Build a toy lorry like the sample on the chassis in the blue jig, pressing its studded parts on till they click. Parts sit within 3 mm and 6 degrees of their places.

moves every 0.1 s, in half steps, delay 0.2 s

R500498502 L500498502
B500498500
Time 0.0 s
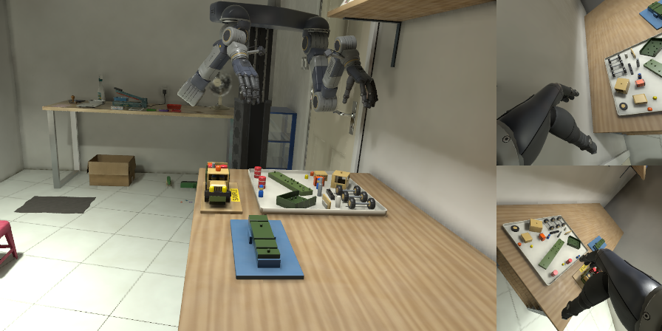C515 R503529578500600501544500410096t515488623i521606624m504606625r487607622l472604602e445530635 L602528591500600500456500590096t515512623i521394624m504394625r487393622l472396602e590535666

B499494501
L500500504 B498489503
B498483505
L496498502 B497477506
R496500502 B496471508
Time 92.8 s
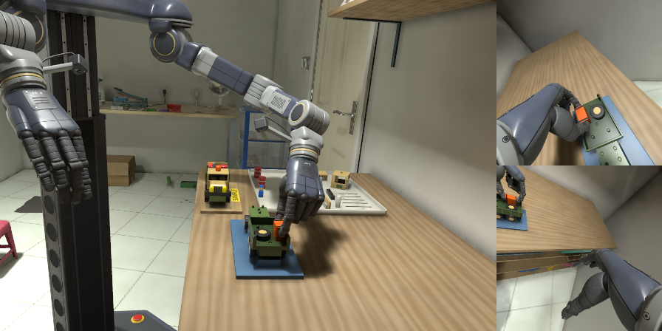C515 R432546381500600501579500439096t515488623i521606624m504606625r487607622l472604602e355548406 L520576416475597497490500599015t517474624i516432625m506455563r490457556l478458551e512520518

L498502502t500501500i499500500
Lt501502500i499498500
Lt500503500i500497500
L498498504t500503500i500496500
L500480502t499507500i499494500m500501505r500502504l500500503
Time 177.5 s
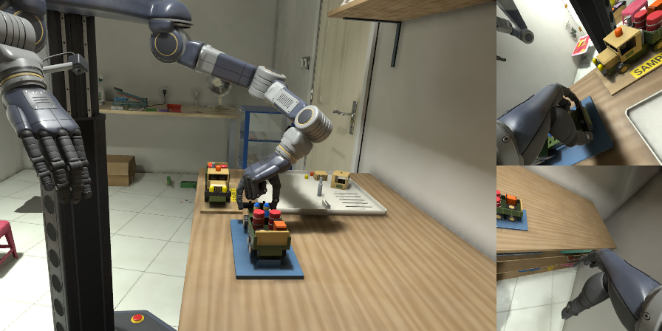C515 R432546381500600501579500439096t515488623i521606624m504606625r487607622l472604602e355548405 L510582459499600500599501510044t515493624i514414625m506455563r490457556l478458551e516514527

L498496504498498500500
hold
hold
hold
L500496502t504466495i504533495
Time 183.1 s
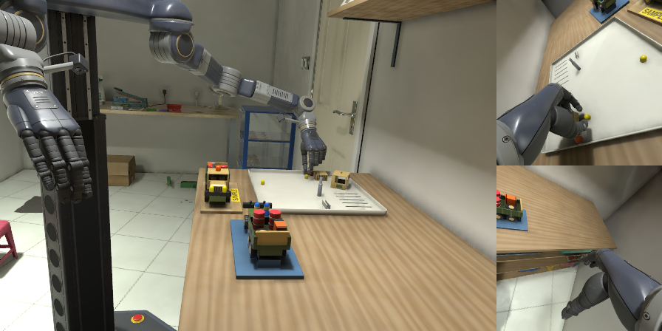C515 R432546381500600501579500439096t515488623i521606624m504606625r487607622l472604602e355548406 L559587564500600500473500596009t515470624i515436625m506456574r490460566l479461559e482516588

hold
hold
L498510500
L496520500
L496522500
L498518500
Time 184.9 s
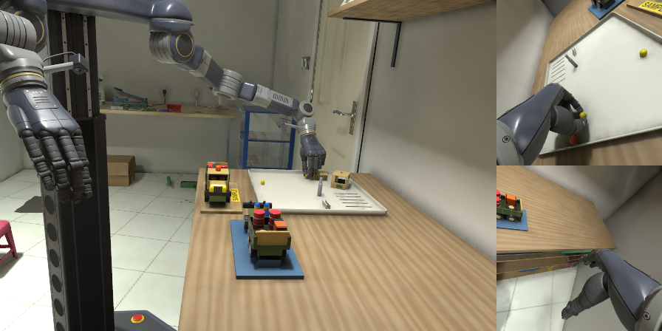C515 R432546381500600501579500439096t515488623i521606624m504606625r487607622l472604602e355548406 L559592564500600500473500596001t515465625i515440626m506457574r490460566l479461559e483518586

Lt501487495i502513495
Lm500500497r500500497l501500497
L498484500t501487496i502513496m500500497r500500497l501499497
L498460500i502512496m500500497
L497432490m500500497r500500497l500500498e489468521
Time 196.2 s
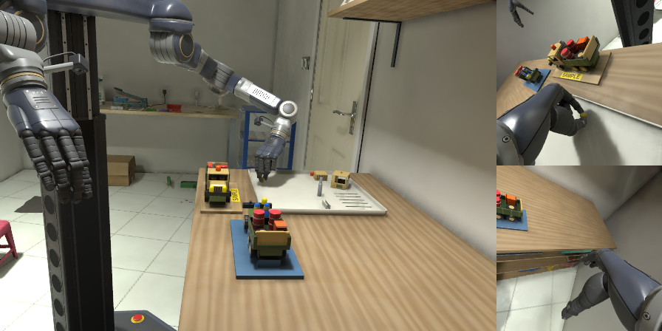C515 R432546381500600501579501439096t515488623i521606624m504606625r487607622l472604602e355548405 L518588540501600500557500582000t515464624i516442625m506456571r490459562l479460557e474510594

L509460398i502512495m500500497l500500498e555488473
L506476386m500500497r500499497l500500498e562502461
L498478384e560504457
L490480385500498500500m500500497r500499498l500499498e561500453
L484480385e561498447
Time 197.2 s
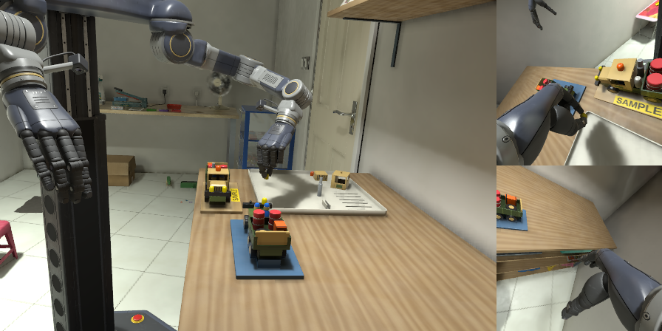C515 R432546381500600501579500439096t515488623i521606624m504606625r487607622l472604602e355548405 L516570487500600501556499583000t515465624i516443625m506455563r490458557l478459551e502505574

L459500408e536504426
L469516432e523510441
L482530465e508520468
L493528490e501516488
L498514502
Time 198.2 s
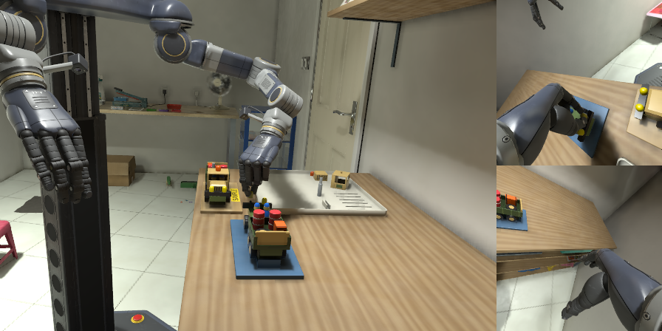C515 R432546381500600501579500439096t515488623i521606624m504606625r487607622l472604602e355548405 L506573459500600500556500583001t515465624i516443625m506455563r490458557l478459551e513507553

L500516502
L500516502
L500510500
L498504500
hold
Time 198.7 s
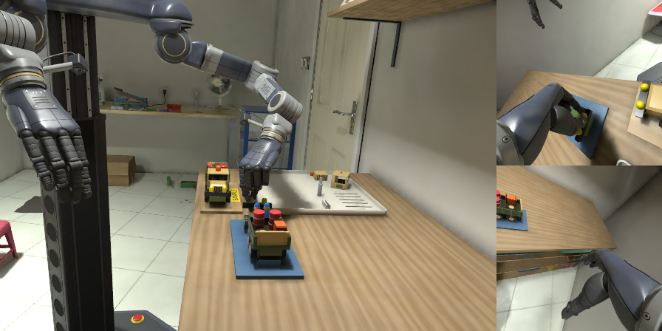C515 R432546381500600501579500439096t515488623i521606624m504606625r487607622l472604602e355548405 L506577459500600498556502583000t515464624i516443625m506455563r490457556l478458551e512510554

hold
hold
L500506500t502483494i503516494
L500510500t502482494
L498512500
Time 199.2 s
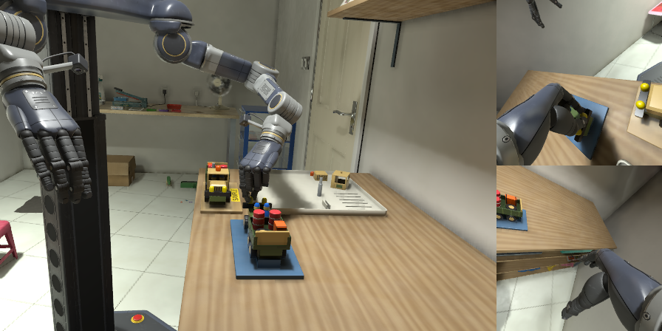C515 R432546381500600501579500439096t515488623i521606624m504606625r487607622l472604602e355548405 L506577459500600498556502583000t515464624i516443625m506455563r490457556l478458551e512510554

L498514500i502517493
hold
hold
L500504500
L500500502
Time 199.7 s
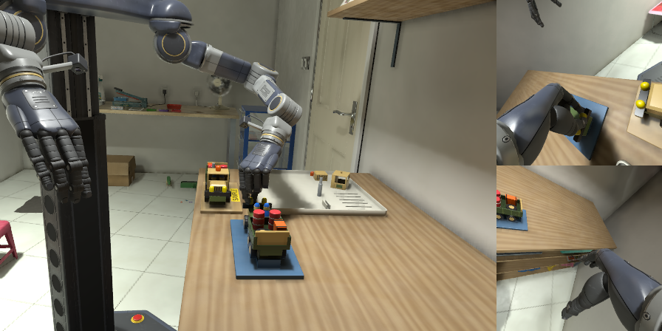C515 R432546381500600501579500439096t515488623i521606624m504606625r487607622l472604602e355548405 L506578458500600498556502583001t515465624i516443625m506455563r490457556l478458551e512511554

L500498502
L500498502
hold
R498498502
hold
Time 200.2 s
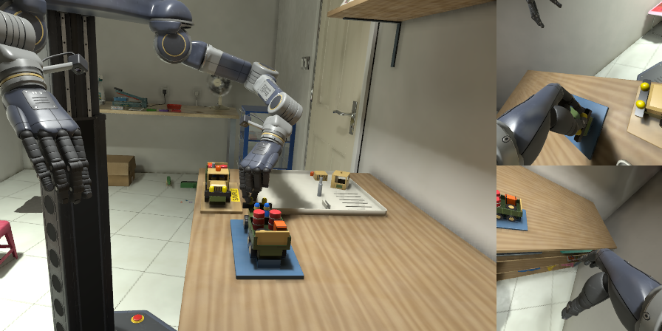C515 R432546381500600501579500439096t515488623i521606624m504606625r487607622l472604602e355548405 L506577459500600498556502583001t515465624i516443625m506455563r490457556l478458551e512511554

hold
L498500500t501490497i501508497
L498498500t499500500i500501500
Lt500501500i500498500
L500494502t500502500i499497500
L500474502t500503500i499496500e504484502
L502450504500498498500t500508500i499492500m500500502r500501502l500501501e506468508
L523436521500482500500t500515499i499484500m500500504r500503503l501503503e498458530
L550438541500464500500t501517499i500483500m500501504r500502506l500501504e485460555
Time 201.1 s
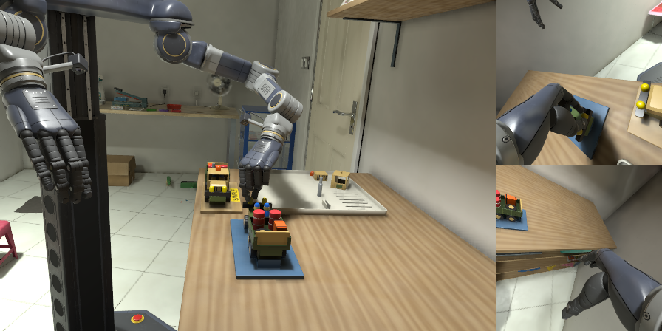C515 R432546381500600501579501439096t515488623i521606624m504606625r487607622l472604602e355548405 L506575459500600498556502583005t515468625i516440625m506455563r490457556l478458551e512509554

L575464562500446500500m500501507r500501504l501501503e470474571
L590494575500436500500t500506500i500494500m500501507r500500503l501500506e462482572
L592510585500432502500r500500502e456484572
L589510589500432500500m500500503r500500502e457482562
L583510590500434500500r500500502e457484554
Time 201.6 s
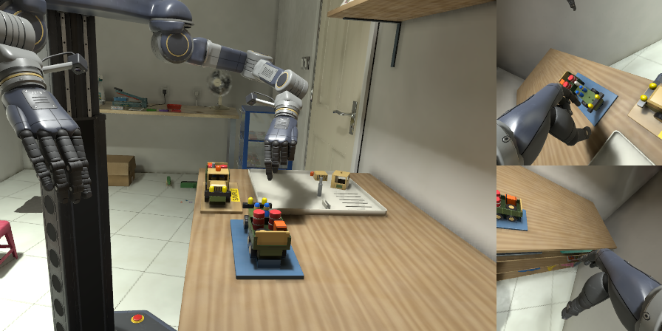C515 R432546381500600501579500439096t515488623i521606624m504606625r487607622l472604602e355548406 L522564471501600498521501598032t515486624i515421625m507456571r490459561l479460556e506500569

L579508594500436500500r500500502e460480546
L575508598502438500500r500500502e462474542
L571510602502438500500r500500502e464476536
L567510606500438500500e466478530
L562508607500440500500e471474525
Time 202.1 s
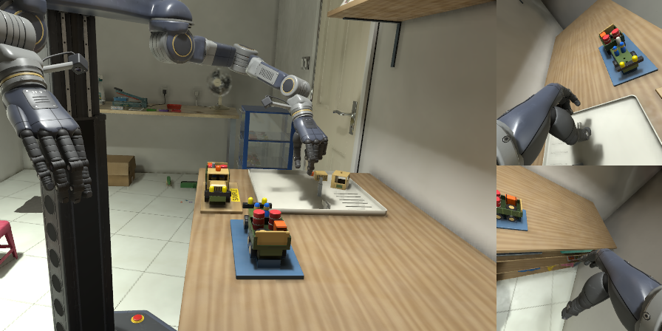C515 R432546381500600501579500439096t515488623i521606624m504606625r487607622l472604602e355548405 L545567497501600499460501592032t515486624i515421625m507457574r490460565l479460559e494495584

L554508611502440500500
L550508613502440500500
L546508615500440500500
L540508616500440500500e481494513
L534508620500442500500e483494511
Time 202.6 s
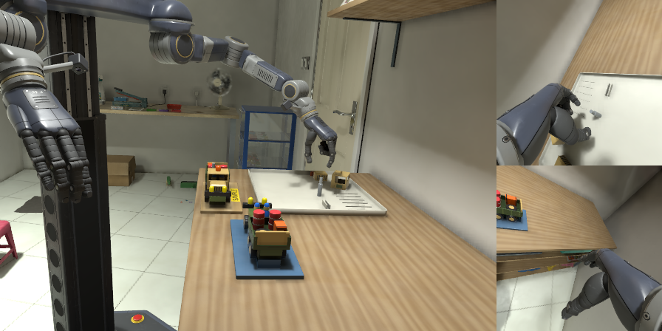C515 R432546381500600501579500439096t515488623i521606624m504606625r487607622l472604602e355548405 L561569527500600500416500555032t515486624i515421625m507456574r490460566l479460559e486490591

L530510618500444500500e483500511
L523530603500450500500e492520504
L516548581500460500500e498538500
L508554546500478500500e502540496
L501546516502492500500e504534494
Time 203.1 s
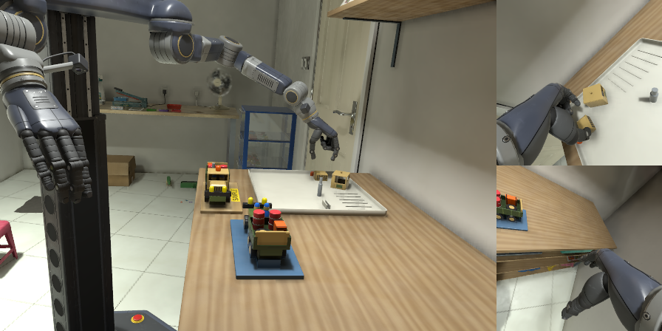C515 R432546382500600501579500439096t515488623i521606624m504606625r487607622l472604602e355548406 L571574558500600499400500504032t515486624i515421625m507456574r490460566l479460559e481491594

L500524502e506516494
L498508498e502502498
L498498498500500498500
hold
hold
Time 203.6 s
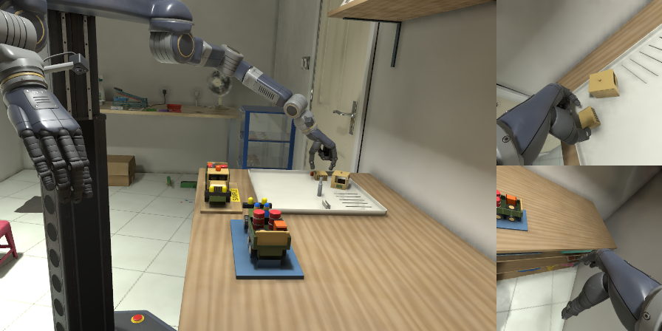C515 R432546381500600501579501439096t515488623i521606624m504606625r487607622l472604602e355548405 L572584564500600500400500494032t515486624i515421625m507456574r490460566l479460559e482497593

L498512500
L496526500
L496530500
L498526500
L498516500
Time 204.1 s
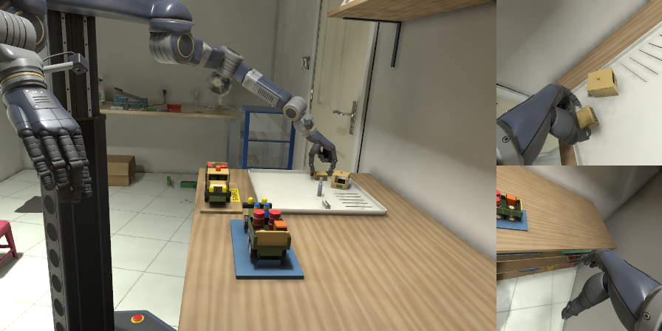C515 R432546381500600501579500439096t515488623i521606624m504606625r487607622l472604602e355548405 L572587564500600500400500494032t515486624i515421625m507456574r490460566l479460559e482500593

hold
hold
hold
Lt500495500i500505500
hold
Lt500495500i500505500
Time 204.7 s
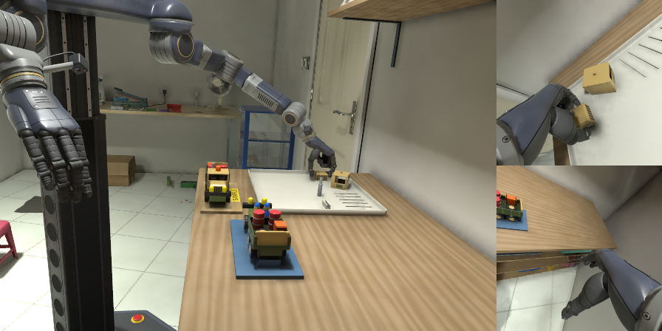C515 R432546381500600501579500439096t515488623i521606624m504606625r487607622l472604602e355548405 L572591564500600500400500494032t515486624i515421625m507456574r490460566l479460559e482503592

Lt500496500i500505500
Lt500501500i500501500
Lt501490498i502510498m500500499r500500499l500500499
Lt502479495i503520495m500500497r500500497l500500497
Lt502471492i503527492
L498482500t502473493m500500497r500500497
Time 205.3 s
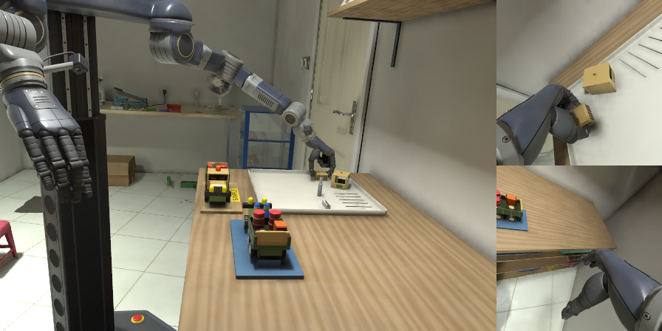C515 R432546381500600501579500439096t515488623i521606624m504606625r487607622l472604602e355548405 L572591564500600500400500494024t515481624i515427625m507456573r490460565l479460559e482503592

L498456500t502472493i503528492m500500497r500500497l501499498e500468506
L496428494500504500500m500500497l501499498e500448508
L493402482500510500500m500500497r500500497l501499498e491432512
L488408455500528500500t502472492m500500497l500500498
L482444419500554500500m500500497r500499497l500500498
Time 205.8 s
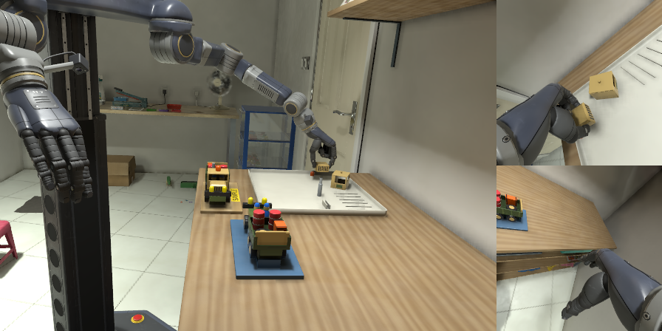C515 R432546382500600501579501439096t515488623i521606624m504606625r487607622l472604602e355548405 L572579563500600500400500496023t515480624i514427625m507456568r490460561l479459555e481496593

L479474395500570500500
L478488389500572500500m500500497r500499498l500499498
L472492390500574500500
L466494392500574500500e523540483
L461492396500574500500m500499499r500499499e531536476
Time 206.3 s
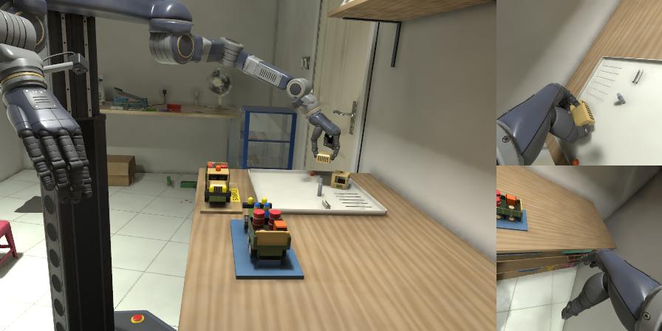C515 R432546381500600501579501439096t515488623i521606624m504606625r487607622l472604602e355548405 L567568539500600500413500548023t515480624i514427625m507456564r490459557l479459552e482491593

L459492396500574500500e538536468
L457492400500574500500e542532462
L451492403500574500500e546524456
L447492405500572500500e549520450
L445492407498572500500e551518443
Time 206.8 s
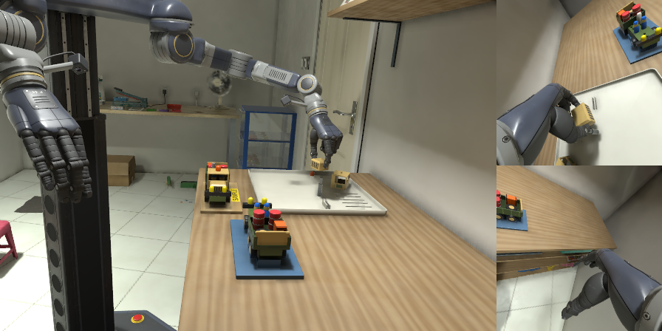C515 R432546381500600501579500439096t515488623i521606624m504606625r487607622l472604602e355548405 L557566510500600500465500594023t515480624i514427625m507455563r490458556l478458551e491500586

L443492409498572500500e553512435
L440492413500574500500e554506427
L438492417500574500500e550504423
L434492418500572500500e549500414
L432492422500572500500e543500410
